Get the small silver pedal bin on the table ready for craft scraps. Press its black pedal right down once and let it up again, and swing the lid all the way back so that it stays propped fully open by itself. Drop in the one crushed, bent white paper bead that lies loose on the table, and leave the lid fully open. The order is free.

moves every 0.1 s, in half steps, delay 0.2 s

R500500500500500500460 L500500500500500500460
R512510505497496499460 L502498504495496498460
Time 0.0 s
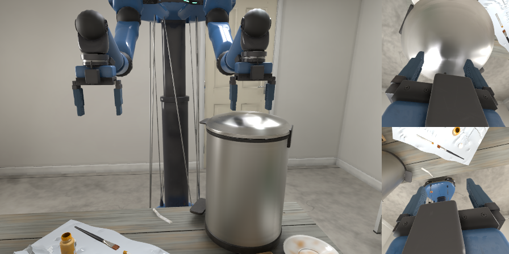C515 R438531419500600500400500493094e432496495 L546529427500600500400500493094e540495502

R530526514494488497460 L506492508486490494460
R548540522491482496460 L508490511479486490500
R557546527490478494460 L510488515476484488500
R559552528487476493460 L514488518475482486460
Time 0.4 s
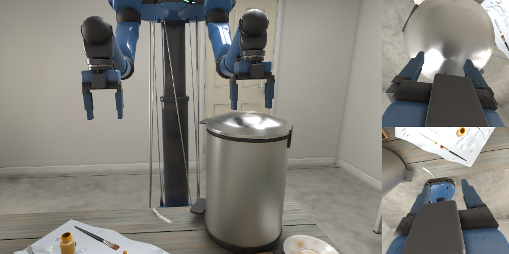C515 R444536421502600496401502485057e434502500 L547528428505599491401503486079e539501507

R559554528487476493460 L514488518473480487460
R561552527487476493472 L512488519473482487460
R561552527489476492500 L514486522473482487464
R561554527489476492500 L517484529474482489500
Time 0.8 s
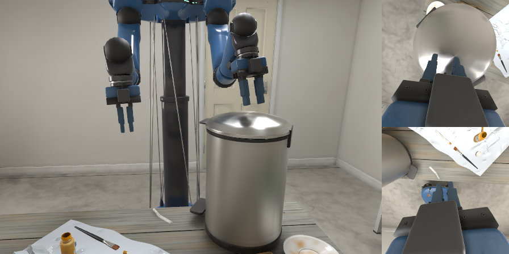C515 R456547427508599489405504468007e437510507 L549525431516595474404508472028e537509514

R561552527487476493500 L520482535476482488500
R560552529487476493500 L521480541475482486500
R559552528487476493500 L523478544473482487500
R561552527487476493500 L524476546473480487500
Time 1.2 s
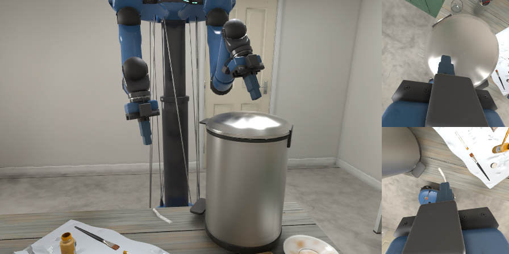C515 R469559433516597482413505451000e440517518 L553521438529586459410510458000e535518525

R562552529487476493500 L525476548473480487500
R560552529487476493500 L525478548474482489500
R561552527489476492500 L524476551476482488500
R561552527489476492500 L525476552475482486500
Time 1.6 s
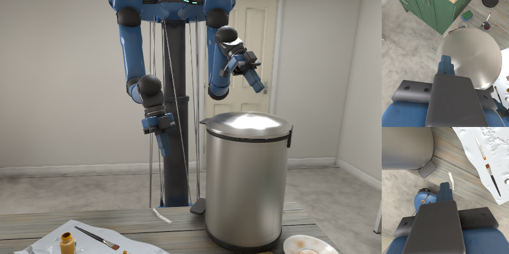C515 R483571439525594477424504435000e442522526 L558516449544573447418508443000e534526538

R559550528487478493500 L526476550473482487500
R552544527490480494500 L521478545476482488500
R540532520491484496500 L517482536482486491500
R523520510495490498500 L512490523488492495500
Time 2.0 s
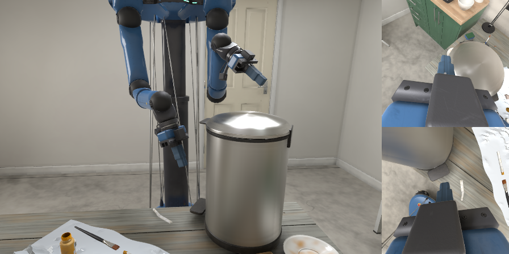C515 R498583446535590474439501421000e444525533 L564510461559555441429502430000e533532555

R509508504499496498500 L505496509
hold
hold
hold
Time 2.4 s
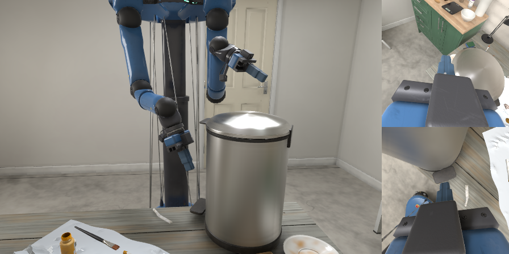C515 R501586447537589474442500418000e444525534 L566509464563550440431500428000e533532559

R500502500
R501508502e500508500 L500498500e498506492
R501514502e501518502 L500498500e499514485
R500522500e498526501 Le498520479
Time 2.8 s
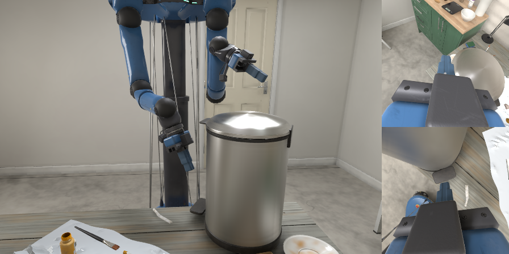C515 R501586447537589474442500418000e444525534 L566509464563550440431500428000e533532559

R499528498e500530500 Le498524474
R499532498e500534500 Le498526470
R500536500e500538500 Le497528468
R500536500e500538500 Le496528466
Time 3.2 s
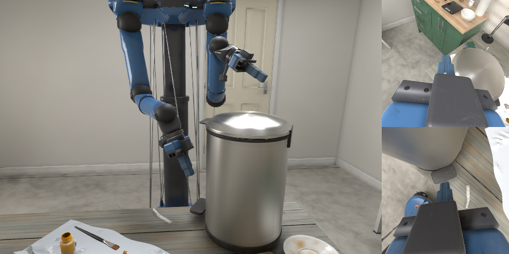C515 R501592447537589474442500418000e444531534 L566509464563550440431500428000e533537555

R500536500e500538500 Le498526465
R500534500e498536501 Le497524468
R498530501e499532503 Le496520471
R498524501e499526503 L500500500e497516477
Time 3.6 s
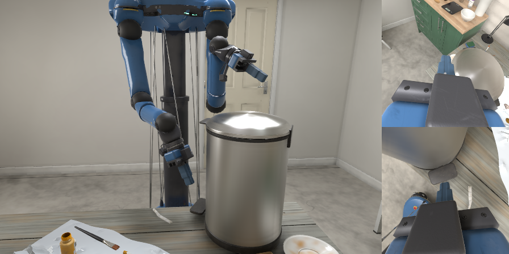C515 R501602447537589474442500418000e444541534 L566509464563550440431500428000e532544546

R501518502e500520500 Le498512483
R501512502e500512500
hold
R500500500
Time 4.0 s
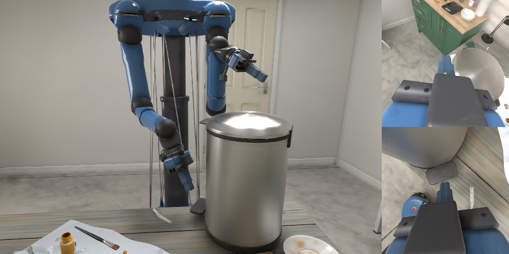C515 R501606447537589474442500418000e444545534 L566509464563550440431500428000e532547542

hold
hold
R522516491
R542530481
R542534481
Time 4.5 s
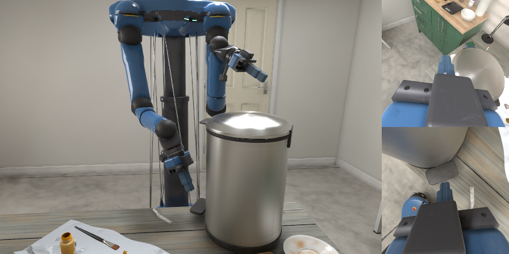C515 R502606447537589474442500418000e444545534 L566509464563550440431500428000e532547541

R533532485
R518528491
R505526497
R500526500
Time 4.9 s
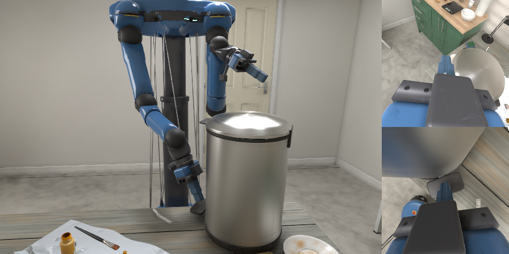C515 R510615443537589474442500418000e451539525 L566509464563550440431500428000e532547541

R500524500
R498536501
R498546501 L502506487
R498550501 L498510458
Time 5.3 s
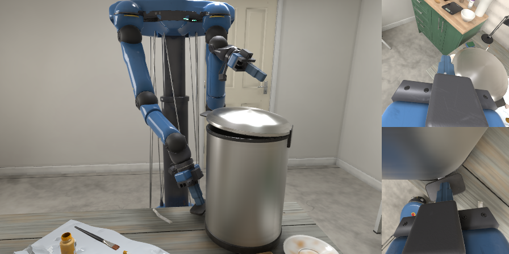C515 R510617443538589473442500418000e452538523 L565508465563550440431500428000e532547542

R498548501 L493512427
R498536501 L489512404502498499500
L487512396
L491508401
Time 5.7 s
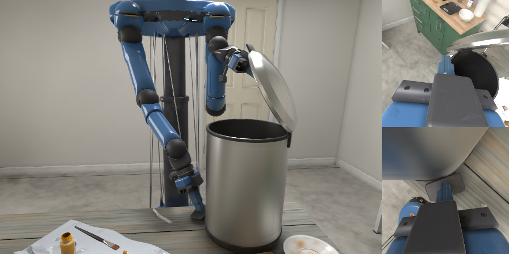C515 R510623443538589473442500418000e454535520 L564510455563550441431500427000e531545538

L499506412
L511502431
R499516503 L521498449
L529496460
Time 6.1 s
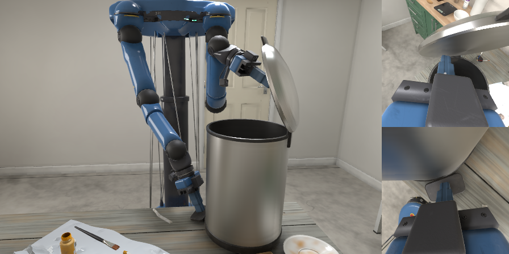C515 R510624443538589474442500418000e454535520 L563511435564550442432501427000e530539527

L533494465
L536496465
L536496465
R496516502 L534496466
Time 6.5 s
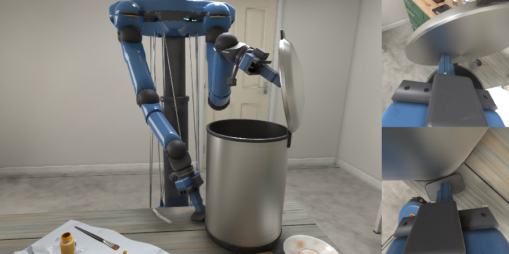C515 R510624443537589473442500418000e454535520 L569510427564550441432500427000e533535521

L530494471
L518498482
hold
R497516504 L503502494
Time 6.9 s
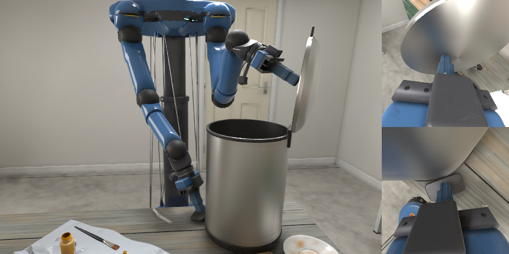C515 R510624443537589474442500418000e454535520 L576508422563550441432500427000e536531517

hold
R497512504 L500500496
R497490504 L475494513
R494464505 L450486535500500500540
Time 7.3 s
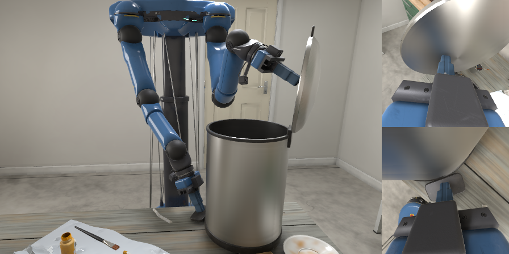C515 R510624443538589473442500418000e454535520 L576508422563550441432500427000e537531516

R492442502 L455486564499500498540
R487440505501502502536 L476488589499500498540
R465454507505510504500 L514496596500500500540
R438476507509516509500 L547506590500500500540
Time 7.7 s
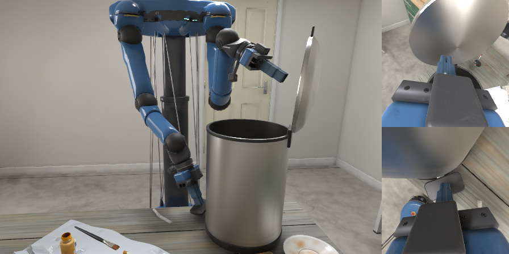C515 R509615443537589474442500419000e451539525 L568506431564550441432501427009e533534520

R414498509514522513500 L560512586500498500530
R399512510515526517500 L562514585
R391518512517528516500 L559512587
R392514513517528516500 L556508586
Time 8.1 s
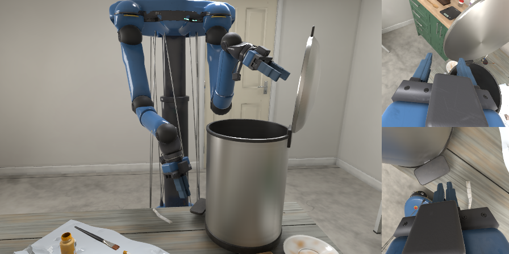C515 R494611445526594477431501427016e446543530 L578507452563549441432500427060e536542531

R407512512515524515500 L547506573
R432510508510518511500 L536506556
R462506504505510506500 L520504530
R489502501502504504500
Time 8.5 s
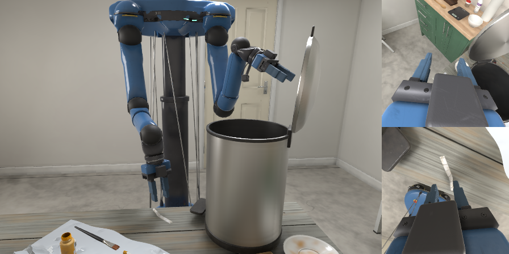C515 R472614447512598484419501442036e440545531 L589509469564549441432500427060e542548543

hold
R500500500
R500504500
R502524495
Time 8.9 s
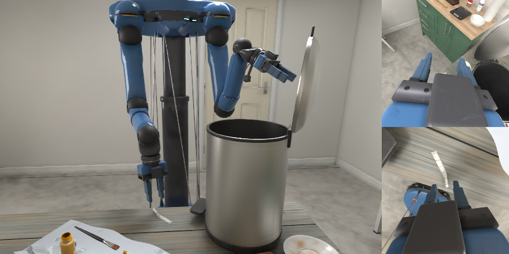C515 R470615448509598485417500445036e439545531 L590509471564550441432500427060e542548546

R504546491500502500500 L501500502
R506546490
R505538493
R503530494
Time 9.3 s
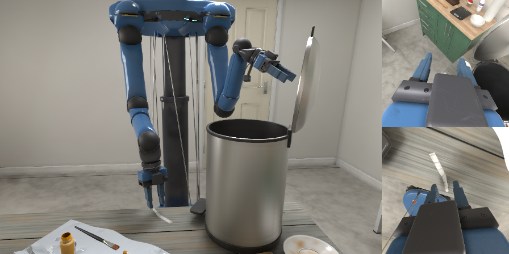C515 R470622446509599485416500445036e440544529 L590509471564550441432500427060e542548546

R501526497
R502512499
hold
R500500500
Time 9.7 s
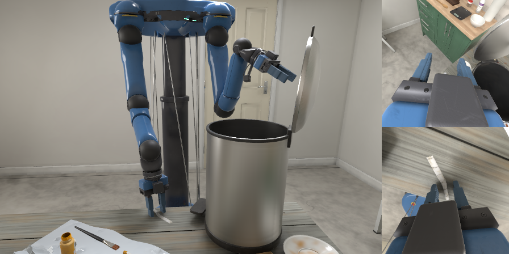C515 R471628445509598485416500445036e442541524 L590509471564550441432500427060e542548546

R498500501500500500464
hold
R500500500
hold
hold
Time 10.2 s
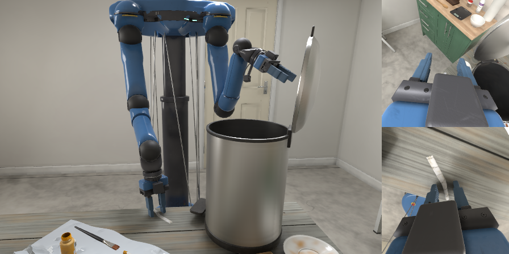C515 R471628445509598485416500445033e442541524 L590509471564550441432500427060e542548546

hold
hold
hold
R501472502
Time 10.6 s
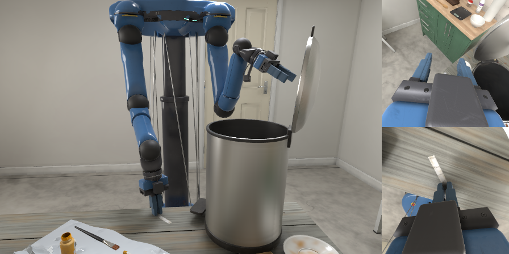C515 R471628445509598485416500445009e442541524 L590509471564550441432500427060e542548546

R503438501499500498500
R510416497495498496500
R518408495492498493500 L499498503
R527400491486496490500
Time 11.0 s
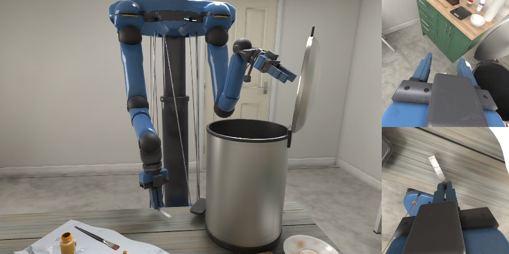C515 R471619445510598484416500445009e441543527 L590510471564550441432500427060e542548546

R532396488484496486500
R534392487483496484500
R534390487481494485500
R535392489481494485500
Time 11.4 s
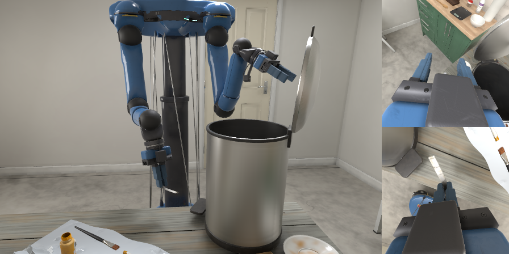C515 R478593442521594472418501442009e439546534 L590509471564550441432500427060e542548546

R535392489481494485500
R535390489481494485500
R535390489483496484500
R536390486483496484500
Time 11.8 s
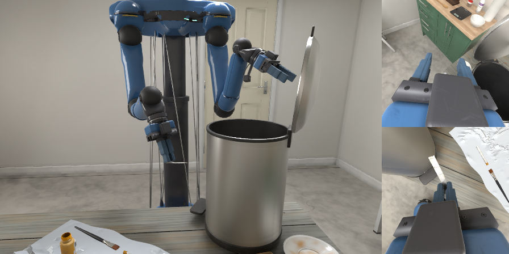C515 R485572440531587462421501439009e440546534 L590509471564550441432500427060e542548546

R534392487481494485500
R541394488481494485500
R550398488480494483500
R568412487480494483500
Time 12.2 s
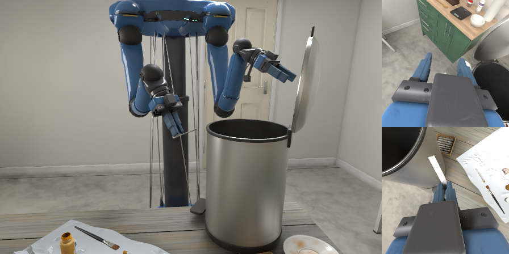C515 R493548438542576451423502436009e442544531 L590509471564550441432500427060e542548546

R582430484480496483500
R598460485481496485500
R605490486485496488500
R608508487486496490500
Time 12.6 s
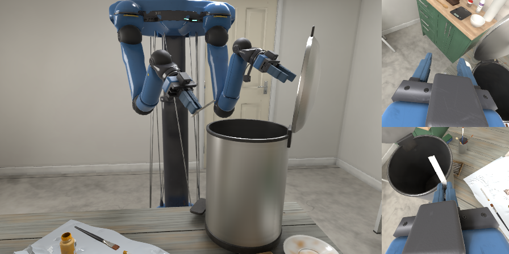C515 R509530434553563443426501433009e448541526 L590509471564550441432500427060e542548546

R604518488488496490500
R588520491490498494500
R567518494493498495500
R537510497
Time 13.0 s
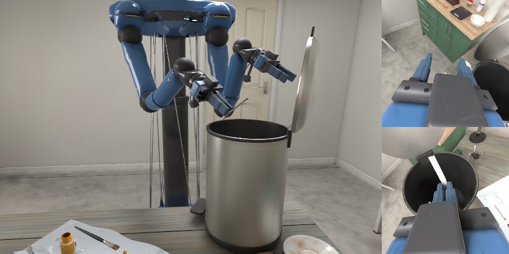C515 R533532432559553439428500431009e456538526 L590509471564550441432500427060e542548546

R509504500499500498500
R498502501
hold
hold
